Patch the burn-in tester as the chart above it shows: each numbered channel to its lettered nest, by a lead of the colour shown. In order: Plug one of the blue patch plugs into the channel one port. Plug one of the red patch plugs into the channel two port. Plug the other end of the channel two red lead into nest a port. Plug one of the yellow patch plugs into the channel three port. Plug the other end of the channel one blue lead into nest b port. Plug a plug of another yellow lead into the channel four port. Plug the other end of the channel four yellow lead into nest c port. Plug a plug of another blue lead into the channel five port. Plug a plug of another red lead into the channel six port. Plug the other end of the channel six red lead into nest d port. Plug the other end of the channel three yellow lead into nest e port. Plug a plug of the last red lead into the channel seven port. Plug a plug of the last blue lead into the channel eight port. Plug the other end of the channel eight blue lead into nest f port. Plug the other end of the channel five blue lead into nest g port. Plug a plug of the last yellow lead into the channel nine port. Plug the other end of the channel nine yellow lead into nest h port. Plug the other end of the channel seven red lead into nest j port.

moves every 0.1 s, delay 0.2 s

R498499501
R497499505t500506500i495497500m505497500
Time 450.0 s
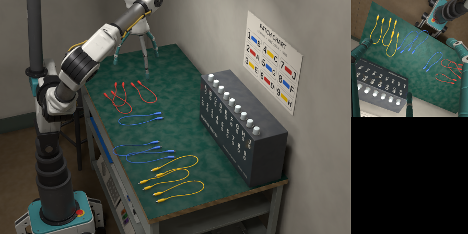C536 R466754683500600500466500594175t500404700i583548700m417548700e422710610

R494499512t500512500i490494500m510494500
R493499514t500512500i490494500m510494500
Rt500511500i491495500m509495500
Rt500511500i490495500m510495500
Rt500511500i491495500m509495500
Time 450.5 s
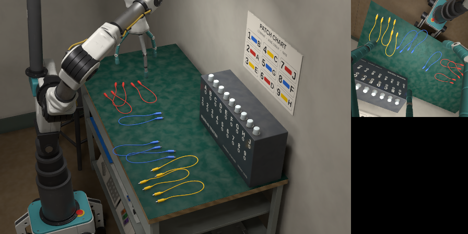C536 R465754686500600500466500594154t500417700i572542700m428542700e422708613

Rt500511500i491495500m509495500
Rt500511500i491494500m509494500
Rt500511500i491494500m509494500
Rt500511500i490494500m510494500
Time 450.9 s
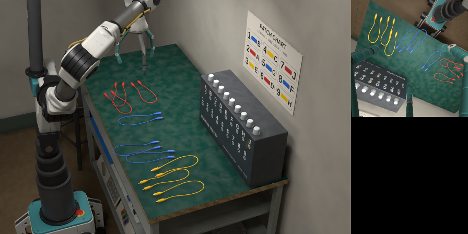C536 R464754687500600500466500594126t500432700i561535700m439535700e422708613

Rt500511500i490495500m510495500
R497498501t500511500i490495500m510495500
Rt500512500i490494500m510494500
Rt500512500i490494500m510494500
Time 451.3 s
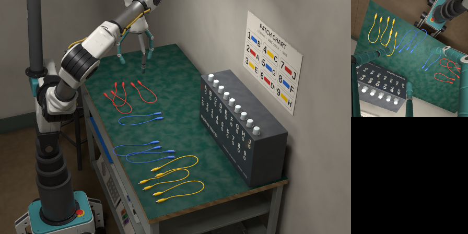C536 R464754687500600500466500594093t500448700i546527700m454527700e422708613

Rt500512500i490494500m510494500
R498498501t500512500i489494500m511494500
Rt500512500i489494500m511494500
Rt500513500i489494500m511494500
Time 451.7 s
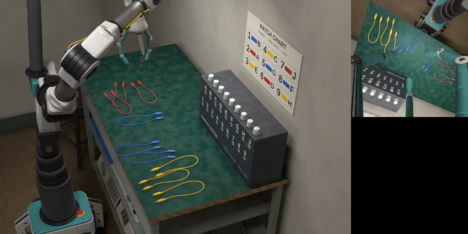C536 R464754687500600500466500594063t500464700i534519700m466519700e422708613

Rt500511500i489494500m511494500
Rt500506500i495497500m505497500
Rt500503500i495497500m505497500 B500504500
Rt500505498i495497498m505497498 B500516500
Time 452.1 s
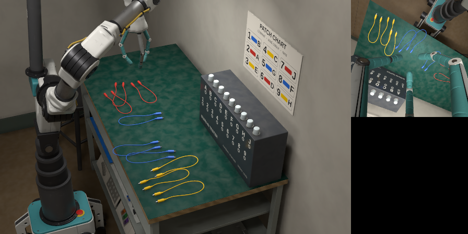C536 R464753687500600500466500594035t500478700i522513700m478513700e422708613

R498499503t500511497i487492496m513492496 B499529500
Rt500499500i499499500m501499500 B499534500
B499527500
hold
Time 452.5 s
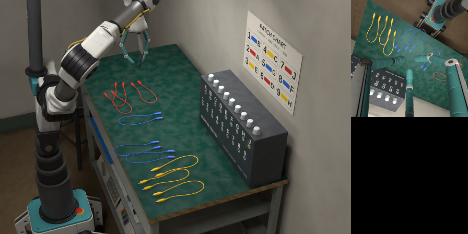C536 R462754692500600501466499594015t500486698i512507697m488507697e418707623

hold
hold
hold
hold
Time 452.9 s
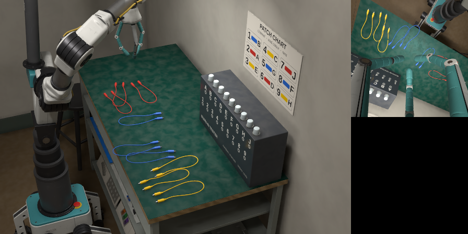C536 R458753701500600500466501594027t500480699i517510699m483510699e417709624

hold
hold
R497497505 B500500500
R497492501e486488500
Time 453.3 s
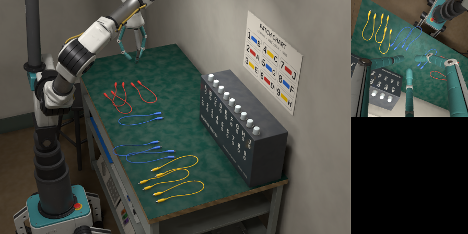C536 R460754697500600501466499594027t500480699i517510699m483510699e418708624

R497485497e473474504
R496475497501500499500e466462508
R495466500e473461508
R498465501e485465505
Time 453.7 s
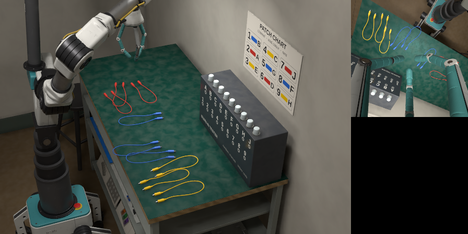C536 R459751697500600500466499594027t500480699i517510699m483510699e411702626

R500467501e495470502
R500471501e500473500
R500472501e502474499
R499473501e503474498
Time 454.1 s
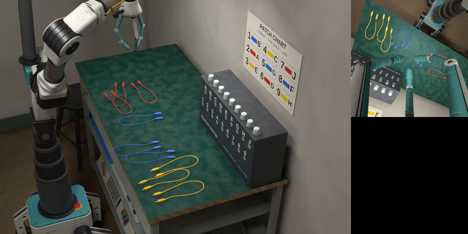C536 R459739697501600501466499594027t500480699i517510699m483510699e407691627

R500472501e503474498
R500475501e504474498
R500480501500500500500e504477497
R500489502
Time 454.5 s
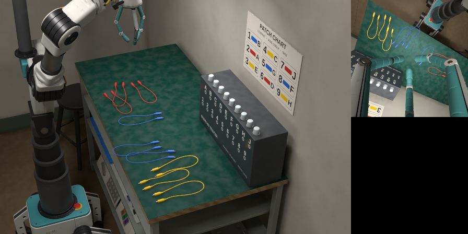C536 R459732697500600501466499594027t500480699i517510699m483510699e407682628

hold
hold
hold
hold
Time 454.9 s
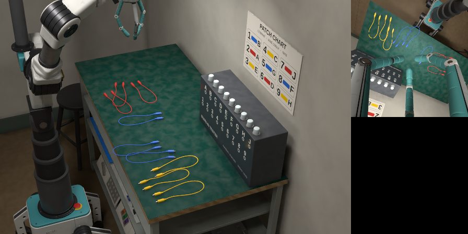C536 R460729698500600501466499594027t500480699i517510699m483510699e408678627

hold
hold
R498498502502499500500
R497498503505497501500e499504491
R497498505509494501500e497506485
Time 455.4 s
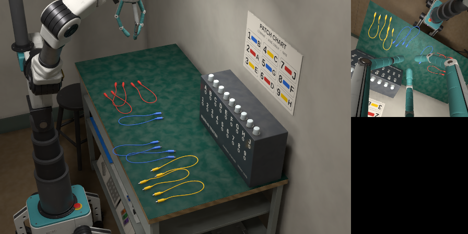C536 R460728698500600501466499594027t500480699i517510699m483510699e408678627

R496497507514491500500e494509479
R495495510519488499500e491512472
R495493512524485498500e489516466
R495489514529483496500e488520461
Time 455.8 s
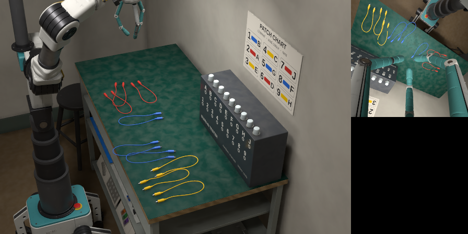C536 R459728701499599517456484589027t500480699i517510699m483510699e406680622

R495483517533482494500e487525457
R496476518538482492500e487531453
R497468518542483489500e487536451
R500460516546484486500e488543449
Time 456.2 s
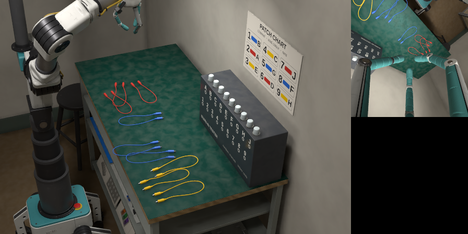C536 R458723707498589546441462571027t500480699i517510699m483510699e402686611

R504452512549487483500e489549449
R508445507551491481500e492555449
R515441499551497480500e495561451
R522441490551502480500e500567454
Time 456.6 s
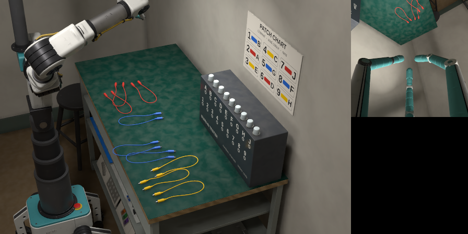C536 R459707714500555584424446536027t500480699i517510699m483510699e398699595

R530447482549508481500e505573459
R537458476546513484500e509577464
R544474475540518488500e516580471
R549494480533521494500e523580479
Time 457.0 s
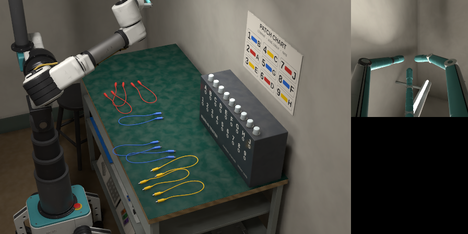C536 R468687711511503599414450511027t500480699i517510699m483510699e399719583

R553517489523522500500e529578487
R556541500512523506500e532571495
R558562509502523511500e531560501
R559579513493523516500e528546504
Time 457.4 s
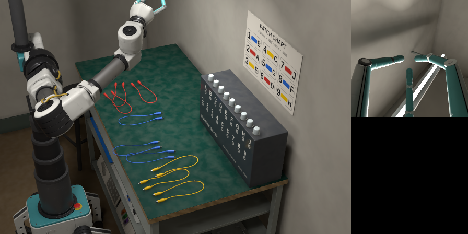C536 R486687704532473591415450515027t500480699i517510699m483510699e407743577

R557592512486523520500e523533507
R551602509480521523500e520524507
R541609506475519524500
R529613503472516524500
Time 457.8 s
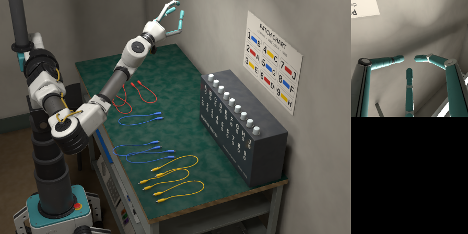C536 R506715707556490582432438539027t500480699i517510699m483510699e416758580

R515615501469513524500
R502612499468510522500e515507508
R491606496466506521500e513497506
R482598492466503519500e512495507
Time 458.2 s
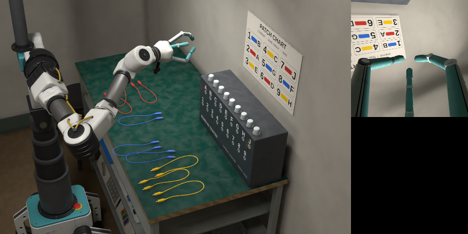C536 R515753707566529570456440567027t500480699i517510699m483510699e423765583

R475589489467501518500e514499509
R471581487467499517500e516502510
R469570485469498515500e515502510
R468559483470496514500e515501510
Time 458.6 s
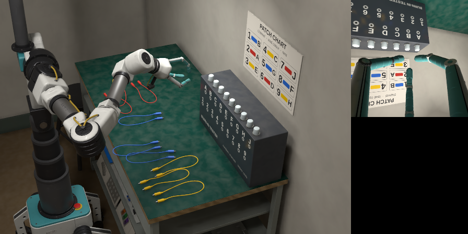C536 R508786702558563552468460586027t500480699i517510699m483510699e428765586

R469550481473496512500e512500509
R471541481476495511500e511500509
R474533482479495509500e508499507
R478525484482496507500e506499504
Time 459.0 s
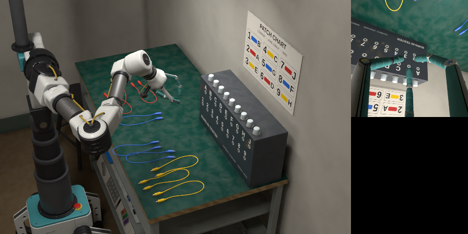C536 R498805695546583532468483593027t500480699i517510699m483510699e433765589

R482518487485496506500e506499505
R486513490488497504500e504499503
R490507493492498503500
hold
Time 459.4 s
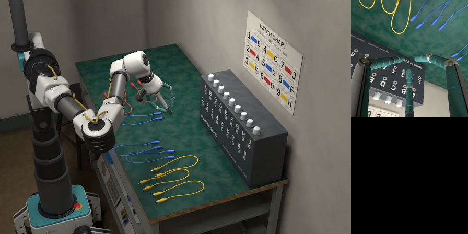C536 R492813690539590518464497593027t500480699i517510699m483510699e435765592

hold
hold
R499499501
hold
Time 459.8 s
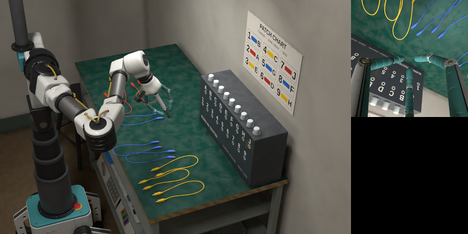C536 R491814688538591515463500593027t500480699i517510699m483510699e436765592

hold
R498503508
R497507515499501500500e511518510
R494514525499502500500e520539523
R492523538498503499500e529553537
R489532550498504499500e534556549
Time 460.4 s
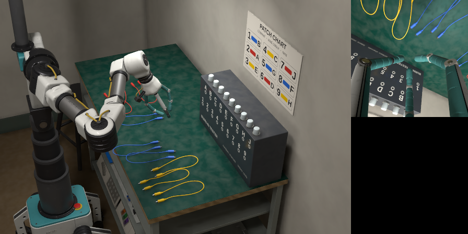C536 R490816692538591514464500593027t500480699i517510699m483510699e440769596

R487537560498504499500
R486540566498505499500
R485542569498505499500
R485542569498504499500
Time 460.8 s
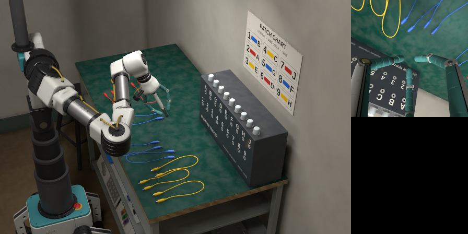C536 R488825706539592511467502595027t500480699i517510699m483510699e452786614

R485542569498504499500
R485542569498504498500e515527569
R485543569498504498500e515513568
R486543567498504498500e513507564
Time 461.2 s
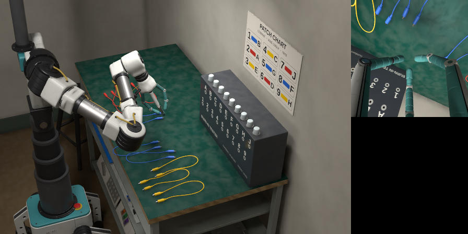C536 R484839727539592507472504596027t500480699i517510699m483510699e459799637

R487544562499504499500e506510559
R489543552
R491538539
R493528526500500500500
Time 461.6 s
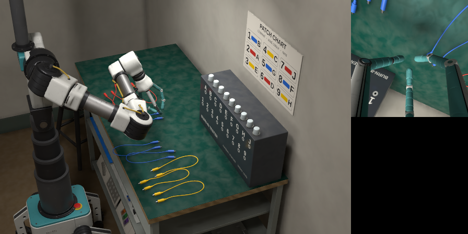C536 R480853747541591503477507597027t500480699i517510699m483510699e462802658

R496516514
hold
hold
hold
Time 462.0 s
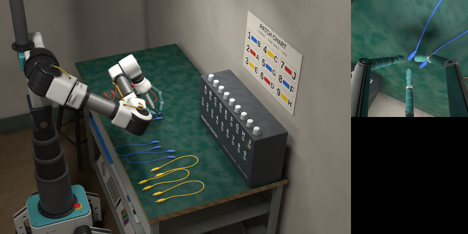C536 R478862756541591502478507597027t500480699i517510699m483510699e461805664

R499500500
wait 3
R499499500
hold
hold
R499507501500503499500
R499514501500505499500
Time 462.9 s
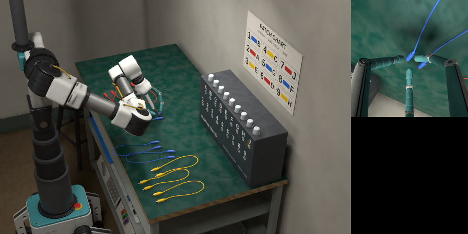C536 R478863756541591503477507597027t500480699i517510699m483510699e460806664

R498519501
R499518501
R499514501
R499510501
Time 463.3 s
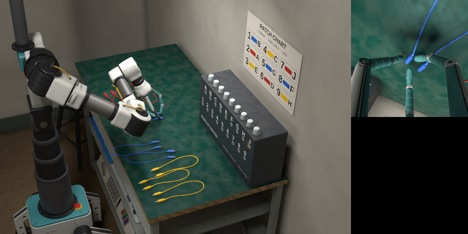C536 R478867756541591501481507598027t500480699i517510699m483510699e459808665

Ri505502502
Ri508504503
Ri511505505
Ri512506506
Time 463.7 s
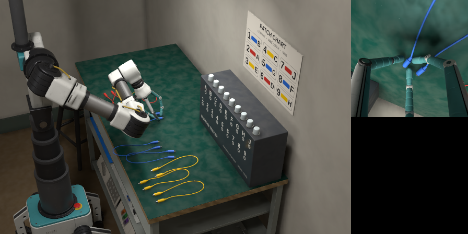C536 R478869756542591501482507598022t500480699i510506696m483510699e459809665

Ri514507506
Ri516508506
Rt500502500i509504505m502499500
R499506499t500504500i503501504m504498500
R499508499t500505500
R500512499t500504500i502500503m504498500
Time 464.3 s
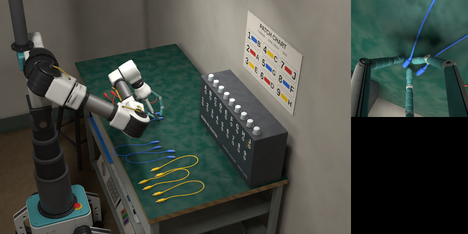C536 R478869756542591501482507598018t500482699i509506696m485509699e459809665

R500514499t500504500i503500503m504498500
R500514499t500499500i507502503m504498500
R500514500500500501500m504498500
Rt500498501m504498500
